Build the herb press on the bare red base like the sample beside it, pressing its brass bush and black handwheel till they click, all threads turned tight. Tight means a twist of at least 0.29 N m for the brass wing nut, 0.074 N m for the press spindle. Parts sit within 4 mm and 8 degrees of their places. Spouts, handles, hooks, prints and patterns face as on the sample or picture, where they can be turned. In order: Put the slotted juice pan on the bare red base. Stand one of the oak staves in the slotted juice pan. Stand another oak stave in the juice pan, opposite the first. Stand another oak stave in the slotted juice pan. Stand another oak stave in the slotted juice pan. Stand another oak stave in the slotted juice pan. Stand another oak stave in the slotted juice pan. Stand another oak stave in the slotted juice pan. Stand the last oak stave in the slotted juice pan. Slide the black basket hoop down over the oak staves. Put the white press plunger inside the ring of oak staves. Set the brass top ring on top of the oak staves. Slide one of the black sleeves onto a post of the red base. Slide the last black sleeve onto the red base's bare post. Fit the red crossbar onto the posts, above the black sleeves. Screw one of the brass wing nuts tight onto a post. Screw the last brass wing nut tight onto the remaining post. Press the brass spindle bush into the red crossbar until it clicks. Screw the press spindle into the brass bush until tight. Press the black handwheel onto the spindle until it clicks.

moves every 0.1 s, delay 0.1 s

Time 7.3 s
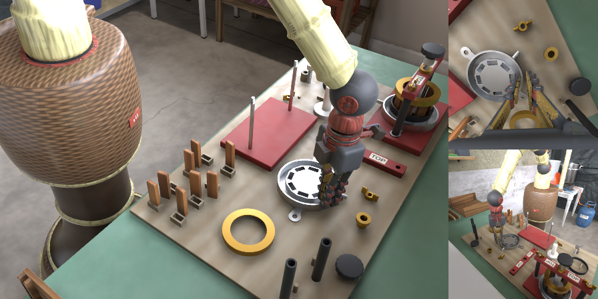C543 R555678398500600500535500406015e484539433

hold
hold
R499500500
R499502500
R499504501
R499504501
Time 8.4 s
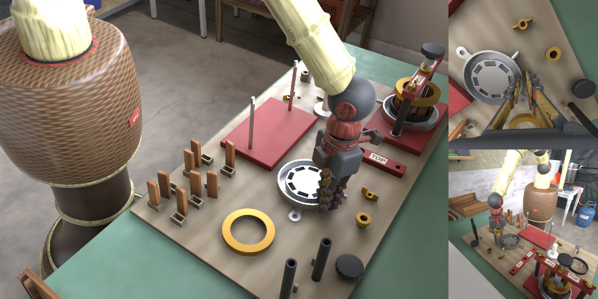C543 R555682398500600500535500406015e485541433

R499504501
R499504501
R498504501
hold
hold
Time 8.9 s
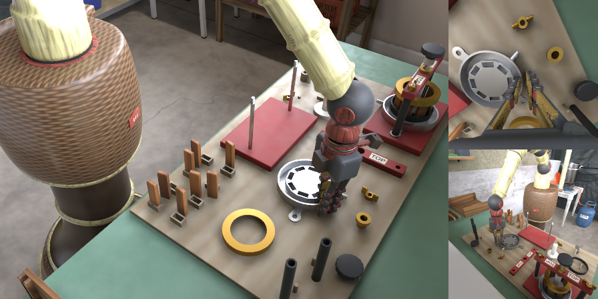C543 R555684398500600500535500406014e485543433

hold
R499499501500500500485
hold
hold
hold
R499498501
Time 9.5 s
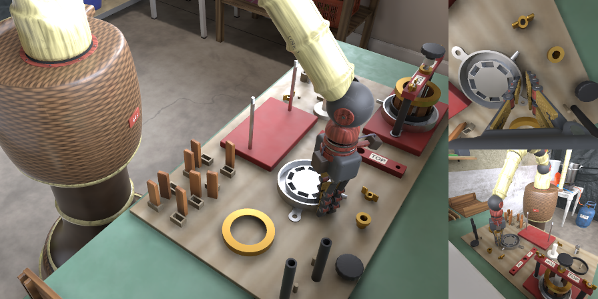C543 R555685398500600500535500406011e485543433

hold
hold
hold
hold
hold
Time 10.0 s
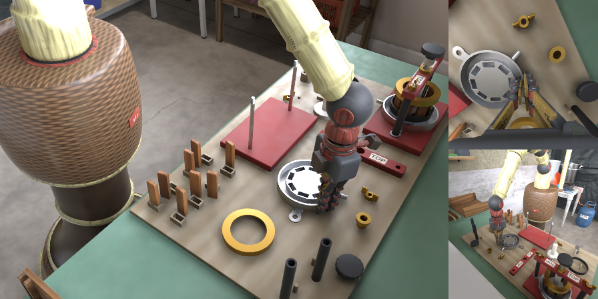C543 R554685398500600500535500406003e485543433

hold
R499497501
hold
R498498502
R498498502
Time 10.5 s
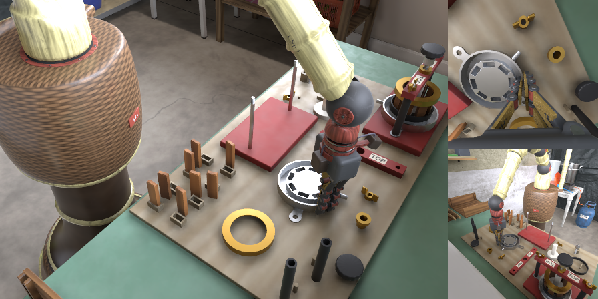C543 R554685398500600500535500406002e485543433

hold
hold
R499493502
R499488503500499500500
R498478505500496500500
R497470508501492500500
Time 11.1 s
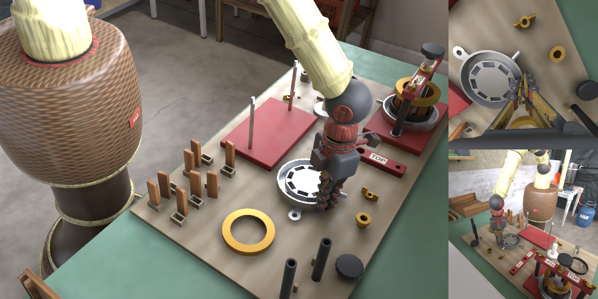C543 R554684399501600499535499406002e485541434

R495463513501487500500
R494462517501484501500
R494462519501482501500
R493464519501481501500
R493464518501481501500
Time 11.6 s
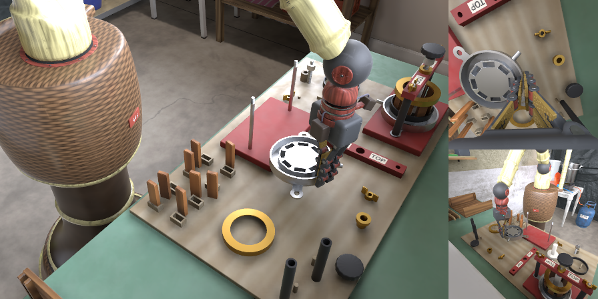C543 R552667406501600499557499418002e479528439

R493464519501481501500
R493463519501481501500
R493463519501481501500
R493464518501482501500
R493465518501482501500
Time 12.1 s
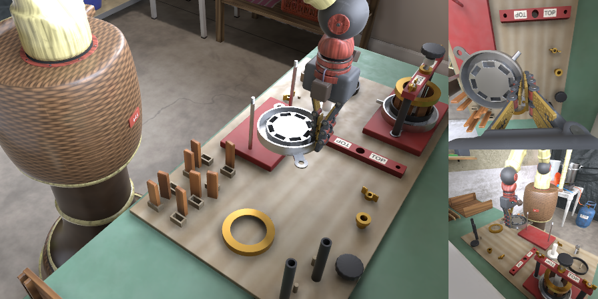C543 R549649416501600499582498442002e471514447

R493471518501481501500
R494476519501481501500
R493485519501481502500
R493491518501481501500
R492497518501481501500
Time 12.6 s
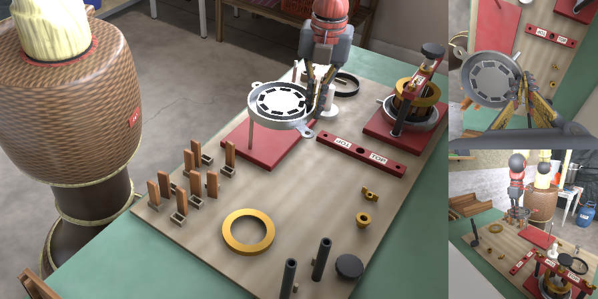C543 R546636426501600499596499474002e465505454

R493497518501482501500
R492497518501482502500
R493497518501481502500
R493497518501481501500
R492497518500482501500
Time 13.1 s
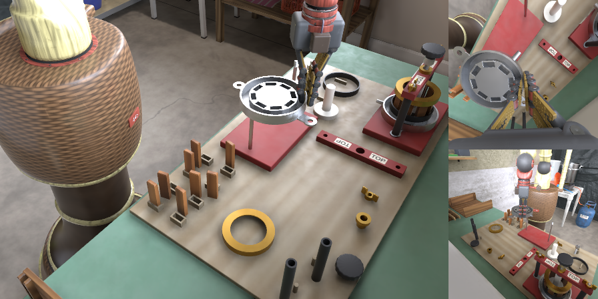C543 R543636435500600500600500508003e462502458

R492497518500482501500
R493496518500481501500
R493497518501481501500
R493497518501481502500
R492497518500481502500
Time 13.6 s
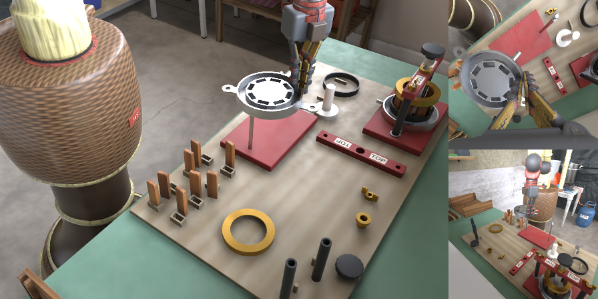C543 R539636445500600500591500542003e460500463

R492497517500481501500
R492497518500482500500
R492497518500482501500
R492497518500481501500
R493497517500481501500
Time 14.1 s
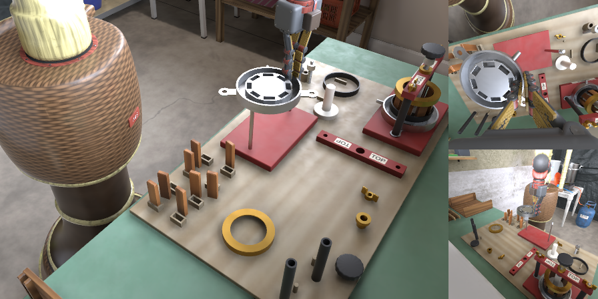C543 R536636455500600501571500570003e457498467

R493497517500481501500
R493497518499481501500
R493496518499482500500
R492496518500482500500
R492497517500481500500
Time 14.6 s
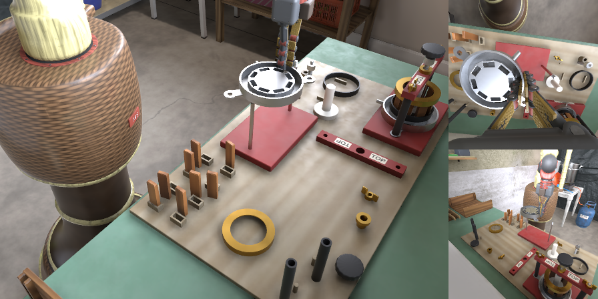C543 R533636465499600500543500590003e455496472

R492498517500481501500
R493497517499482501500
R493497517499482500500
R493497517500482500500
R492498516500483500500
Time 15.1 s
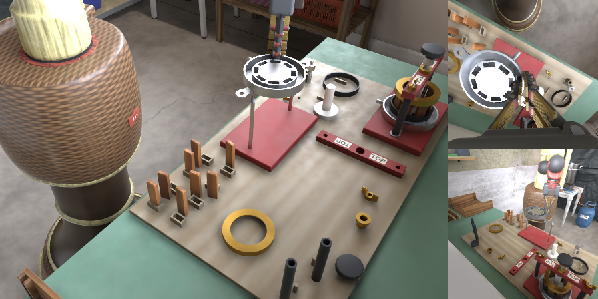C543 R530636475500600500509500600003e453495476

R494499513499486500500
R496501509499490500500
R498501504500495500500
R498501501500498500500
hold
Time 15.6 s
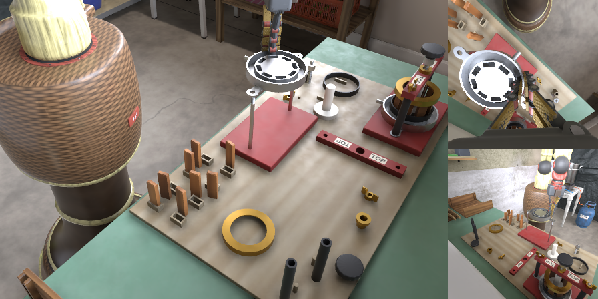C543 R528638481499600500487500599003e452495479

hold
R499497499498500499500
hold
hold
hold
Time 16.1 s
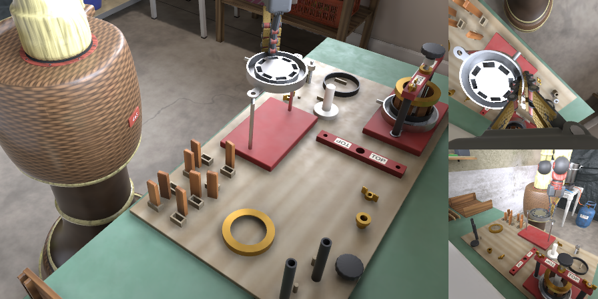C543 R528638481500600500487500599003e452495479

hold
hold
R498497498
hold
hold
hold
R499497499
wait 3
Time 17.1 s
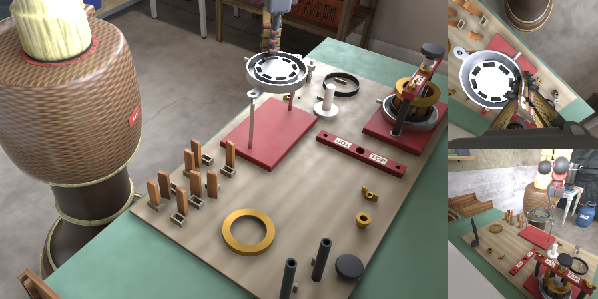C543 R527638481500600500487500599003e452495479

R498499499498499499500
R498502499
R498503499
R499502498
R499502498
R499502499
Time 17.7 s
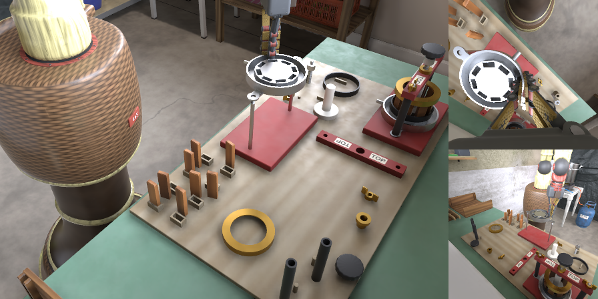C543 R527640480500600499486501599003e453496479

R498502500
R498500500
R498499499
hold
hold
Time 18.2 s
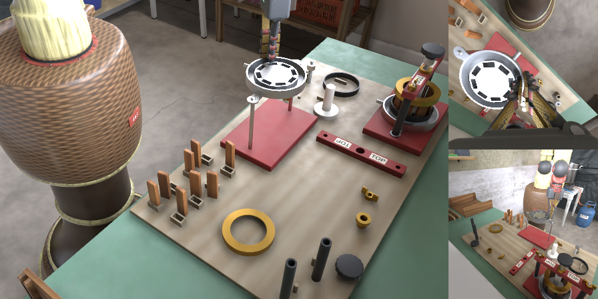C543 R527642480500600499486501599003e454497479

hold
R499500499
R499507499
R499516499
R499524500
R499528500
